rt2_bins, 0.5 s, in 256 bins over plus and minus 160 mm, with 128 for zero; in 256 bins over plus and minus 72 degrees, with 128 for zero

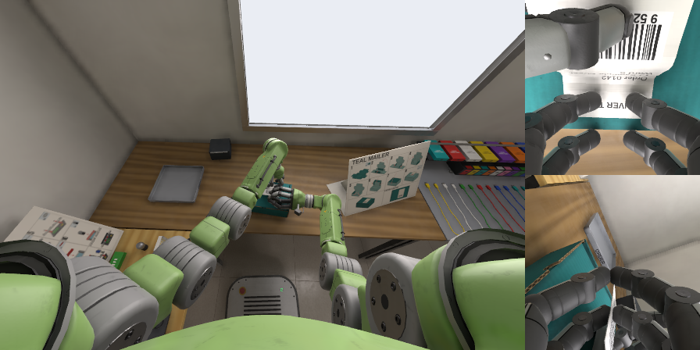R 478 -52 125, 21 97 -10, 36 2 93, 0, tips 19 -8 146, 18 5 146, -18 6 146, -18 -7 146. L 572 -64 93, 5 -1 -100, 20 98 0, 19, tips 18 18 146, 18 -17 146, -18 -18 147, -18 18 147. Base. Camera 103 -3 831, 57 -1 -82, -2 -100 0

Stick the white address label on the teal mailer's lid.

0 127 129 131 128 128 128 215 128 116 129 128 143 129 128 143 129 128 113 129 128 128 128 128 128 128 209 129 129 128 128 128 128 128 128 128 128 128 128 128 128 128
